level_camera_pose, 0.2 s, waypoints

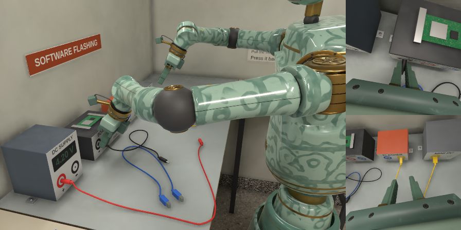R -47 339 1090, -48 88 2, 5 1 100, 30. L -223 457 781, -45 89 11, 26 1 96, 10. Base. Camera 511, 0 42 91, 100 0 0
R488585522452588502505501600030 L444614445455589511526501596010 B500500500

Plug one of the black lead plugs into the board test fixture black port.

R488585523452588502505501600030 L442614446453587512527501596000
